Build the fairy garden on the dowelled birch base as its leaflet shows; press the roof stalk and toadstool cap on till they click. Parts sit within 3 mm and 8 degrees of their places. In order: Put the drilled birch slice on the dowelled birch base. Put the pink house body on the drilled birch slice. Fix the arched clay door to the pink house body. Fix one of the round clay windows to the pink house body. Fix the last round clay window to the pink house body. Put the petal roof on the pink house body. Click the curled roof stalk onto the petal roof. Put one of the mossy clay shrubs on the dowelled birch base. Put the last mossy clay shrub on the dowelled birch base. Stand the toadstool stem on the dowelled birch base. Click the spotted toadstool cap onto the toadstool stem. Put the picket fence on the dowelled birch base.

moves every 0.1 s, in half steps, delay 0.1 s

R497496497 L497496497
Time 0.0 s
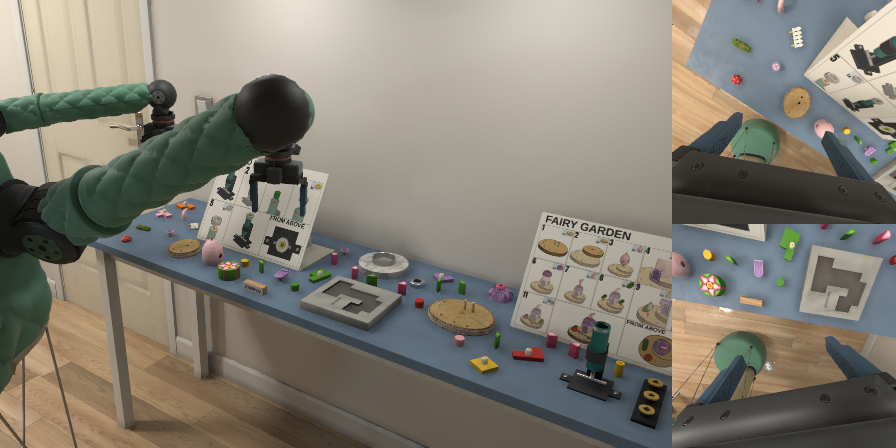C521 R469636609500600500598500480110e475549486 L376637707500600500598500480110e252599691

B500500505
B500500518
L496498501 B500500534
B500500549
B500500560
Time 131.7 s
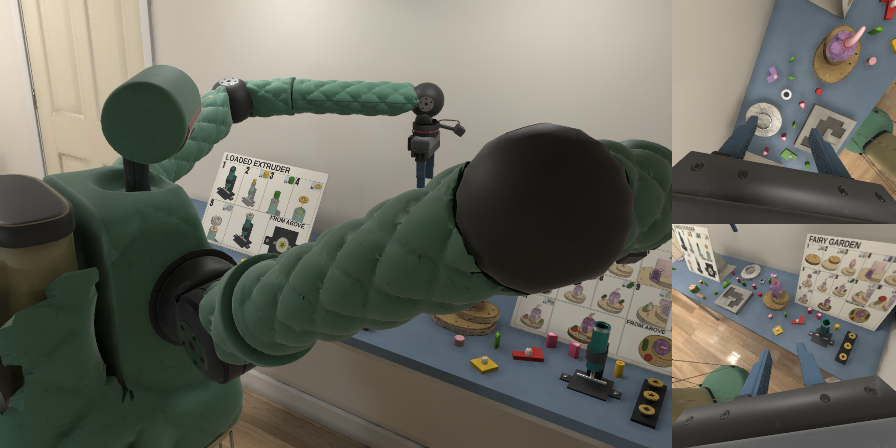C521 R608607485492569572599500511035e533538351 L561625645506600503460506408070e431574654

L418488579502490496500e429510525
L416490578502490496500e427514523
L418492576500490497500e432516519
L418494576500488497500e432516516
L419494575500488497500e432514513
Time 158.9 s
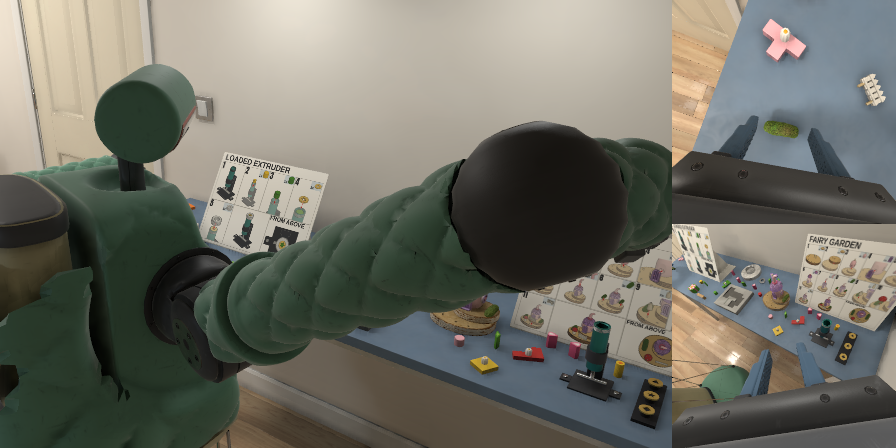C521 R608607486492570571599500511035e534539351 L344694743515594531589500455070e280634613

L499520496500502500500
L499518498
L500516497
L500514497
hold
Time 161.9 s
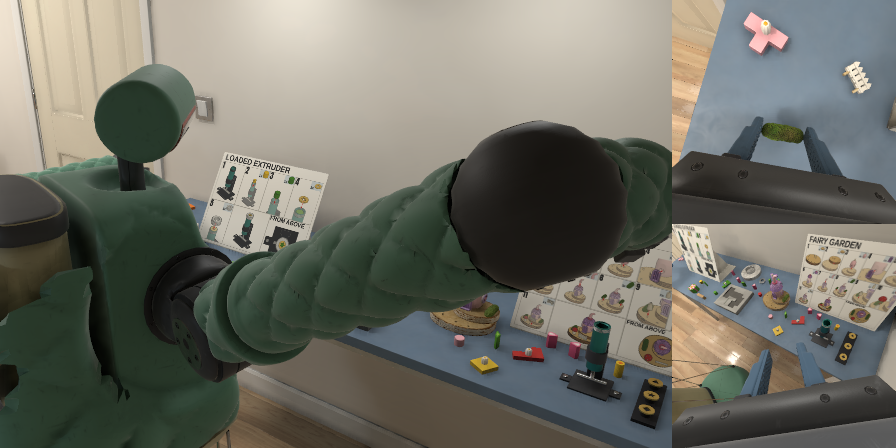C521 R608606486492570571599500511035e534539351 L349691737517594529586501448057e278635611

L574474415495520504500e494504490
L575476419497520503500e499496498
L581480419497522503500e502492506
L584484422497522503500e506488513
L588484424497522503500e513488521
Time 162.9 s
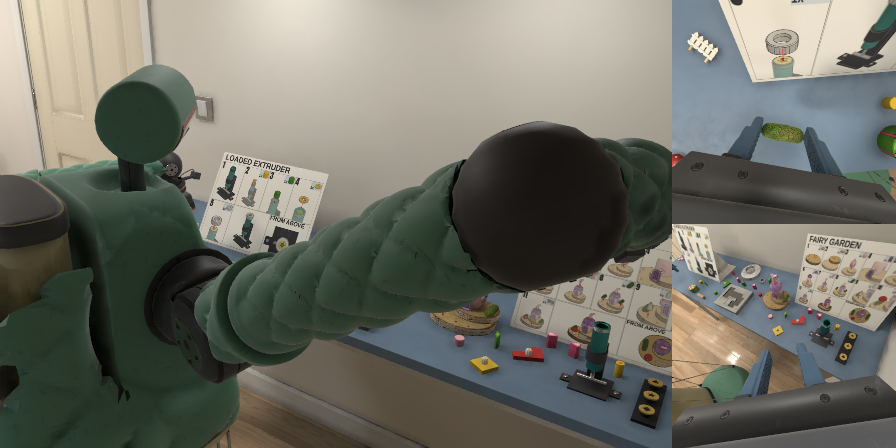C521 R608607486492570571599500511035e534539352 L396683695519597518559503419057e282631617

L594492435497522500500e542472551
L595494436497522500500e548470556
L594494437498520501500
L594492437498520501500
L595494436497522500500
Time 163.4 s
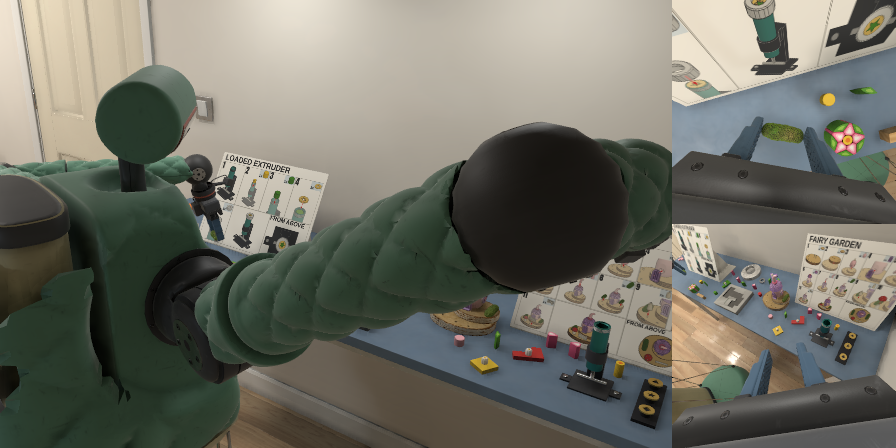C521 R608607486492570571599500511035e534539351 L419682681520597512544502410057e291625628

L594496437497522500500
L594496440497520500500
L597496438497520500500
L595496439499522498500
L597496440499522498500e599456557
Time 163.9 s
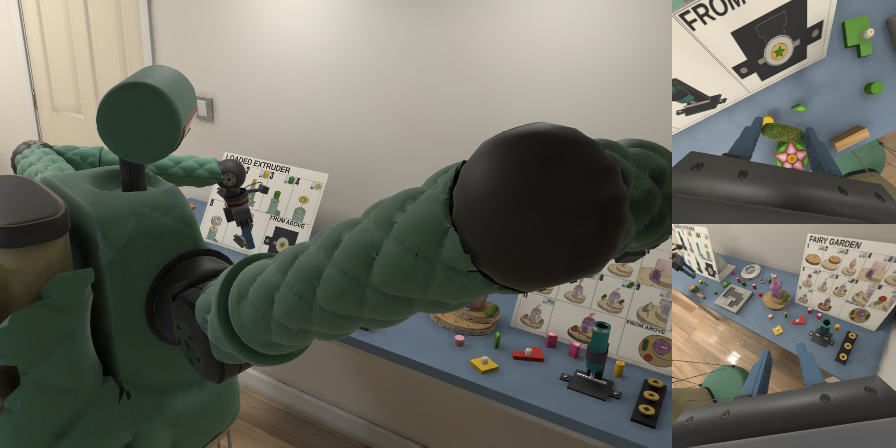C521 R608607486492570571599500511035e534539351 L445681665521598506526500403057e309615644

L594496443499520498500e602454554
L596494443499520498500e610452551
L595498442499520498500
L596496443499522498500
L598496442497522497500
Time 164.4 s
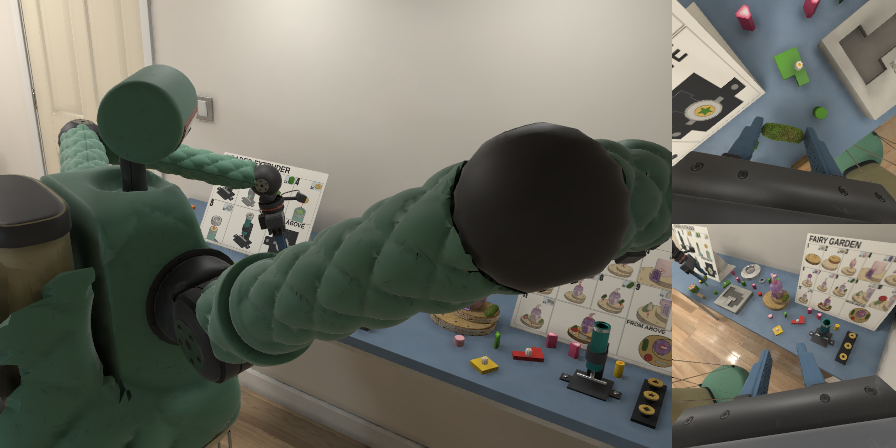C521 R608607486492570571599500511035e534539351 L472681650522597501507499400057e336604658

L596496443497520497500e621470530
L595496445497520497500e623468523
L596494446497520497500e619474519
L597496448499522496500e622484513
L599496449499522496500e621490509
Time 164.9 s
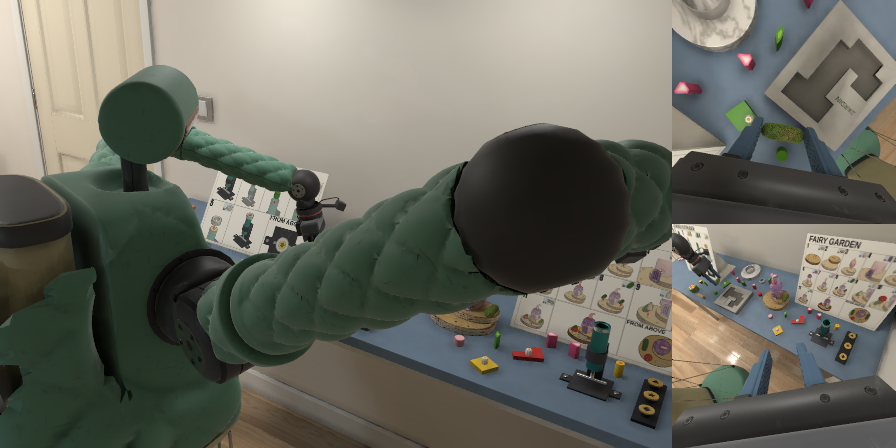C521 R608607485492570571599500511035e533539351 L498681635523597494488497401057e366596665

L597498450499520496500e619492503
L600498451499520496500e621498499
L600496453499520496500e617500494
L598496458499520496500e613504490
L599494459499520496500e612510486
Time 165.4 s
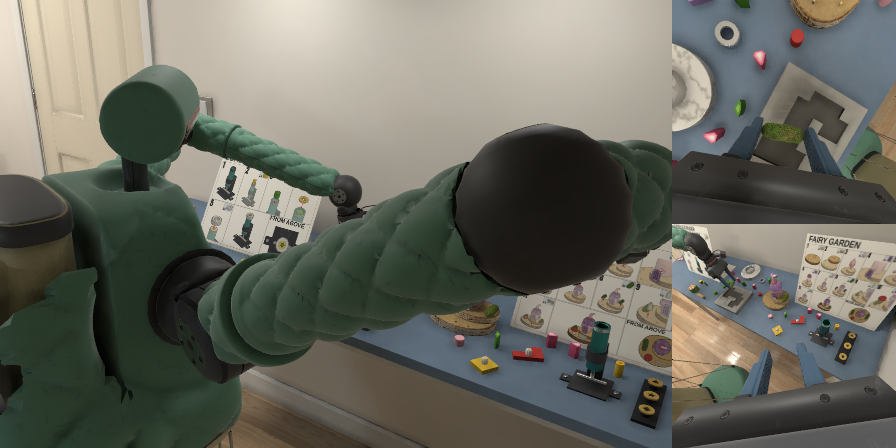C521 R609607485492570571599500511035e533538351 L526681622524596489468497405057e397593666

L602494462499520496500e611510481
L605496465498520494500e609512477
L607496468499520493500
L603498472500520494500
L598498473500520494500e599526468
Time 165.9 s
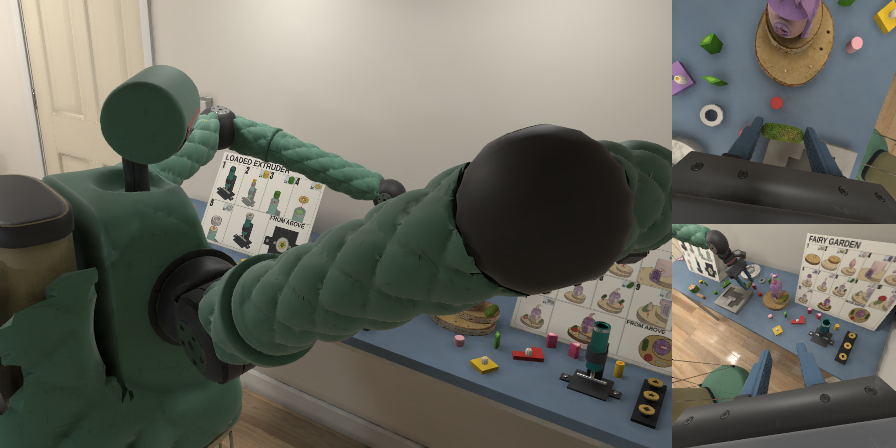C521 R609607485492570571599500511035e533538351 L555681613525595483451497413057e425595661

L594504474498518494500e596528465
L570516480498514494500e571536473
L539532487499508496500e550538481
L516530497500504497500
L503520497
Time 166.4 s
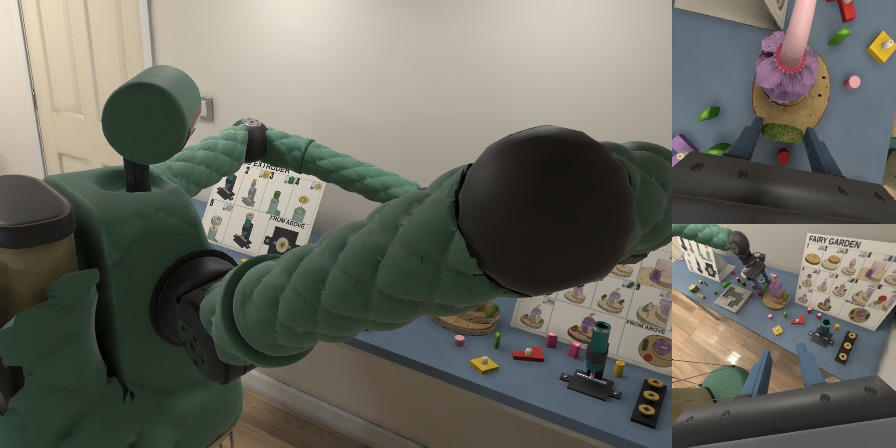C521 R609607485492570571599500511035e533538351 L576685607526594478439498421057e444602655

L497510500502500499500
hold
hold
hold
hold
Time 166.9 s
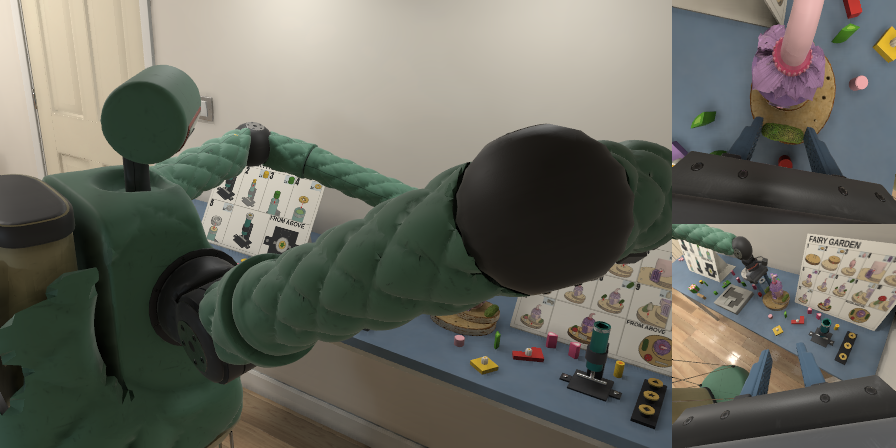C521 R608607485492570571599500511035e533538351 L577688607526594478438499421057e445603654

hold
L497498503
L494498502
L494498502
hold
hold
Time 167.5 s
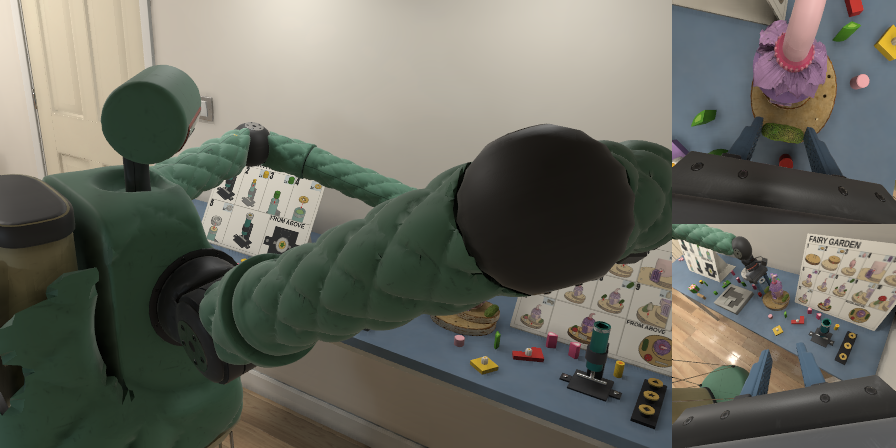C521 R608607485492570571599500511035e533538351 L577689607526594478438499421057e445603655

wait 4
L497506500
L499514498
L499518498
L499516498
L497514500500498500500
L497510500
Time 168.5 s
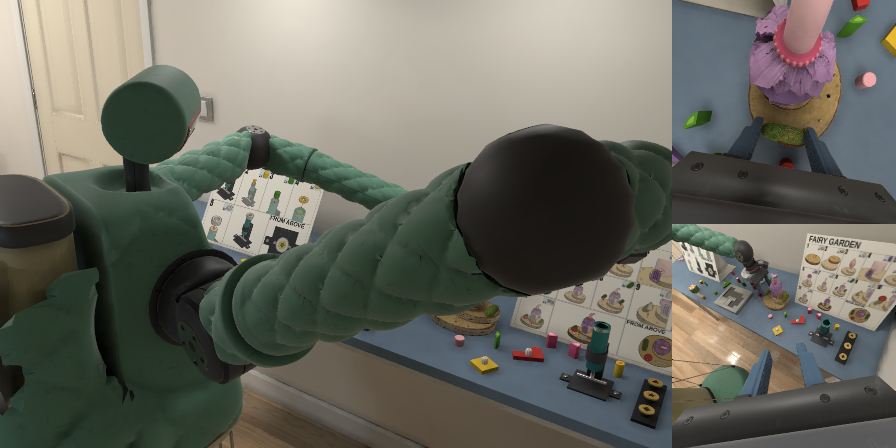C521 R608607485492570571599500511035e533538351 L577692607526594478438499421057e445606654

L498506501
L498506501
L497506500
L497508500
hold
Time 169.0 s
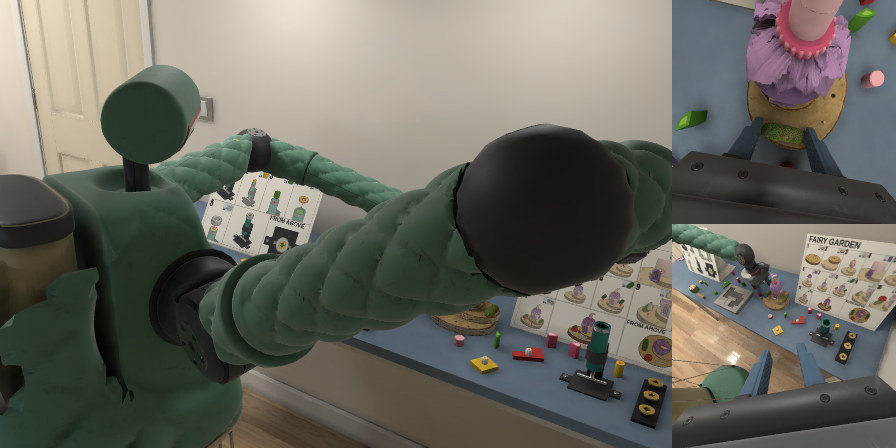C521 R608607485492570571599500511035e533538351 L577695607526594479439499421057e446608654

hold
hold
L497500500500500500497
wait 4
L497500500500500500510
hold
hold
L497498500
